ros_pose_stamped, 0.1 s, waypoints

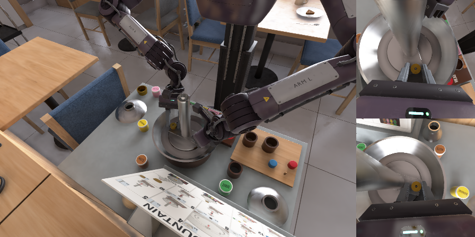R 468 -48 871, 48 16 -86, 33 -95 0, 33. L 470 67 870, -18 -47 -86, -93 36 0, 33. Base. Camera 802 230 1455, -49 -37 -79, -52 85 -8
right_pose: {position: {x: 0.4678, y: -0.0477, z: 0.8712}, orientation: {x: -0.952, y: -0.160, z: -0.257, w: 0.041}}
right_gripper: {position: 0.0333}
left_pose: {position: {x: 0.4698, y: 0.0668, z: 0.8704}, orientation: {x: 0.545, y: -0.796, z: 0.147, w: 0.216}}
left_gripper: {position: 0.0330}
base: {forward: 0.0000, left: 0.0000, turn_left: 0.000}

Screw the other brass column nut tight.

right_pose: {position: {x: 0.4686, y: -0.0484, z: 0.8711}, orientation: {x: -0.875, y: -0.408, z: -0.236, w: 0.108}}
left_pose: {position: {x: 0.4694, y: 0.0678, z: 0.8692}, orientation: {x: 0.738, y: -0.622, z: 0.198, w: 0.168}}
left_gripper: {position: 0.0340}
base: {forward: 0.0001, left: -0.0004, turn_left: 0.000}
